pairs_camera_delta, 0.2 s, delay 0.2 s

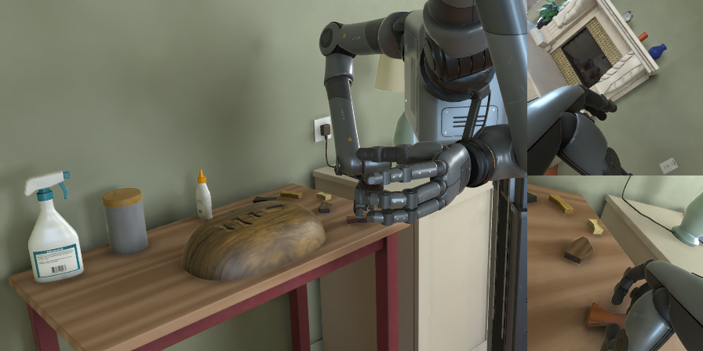R 262 114 1722, -12 94 31, 21 -28 94, 13, tips 17 26 108, 26 67 109, 6 44 75, -13 40 67. L 132 -7 765, -100 2 6, 5 -36 93, 96, tips 17 13 122, 29 -106 123, 6 -107 125, -18 -107 121. Base. Camera 649, -7 -95 -29

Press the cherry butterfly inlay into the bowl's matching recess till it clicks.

R: position x=+0 y=+9 z=+4 grip=+1 thumb thumb_x=+0 thumb_y=+0 thumb_z=+0 index index_x=+0 index_y=+0 index_z=+0 middle middle_x=+0 middle_y=+0 middle_z=+0 ring ring_x=+0 ring_y=+0 ring_z=-1 | L: position x=+0 y=+0 z=+0 | base forward=+0 left=+0 turn_left=+0.0
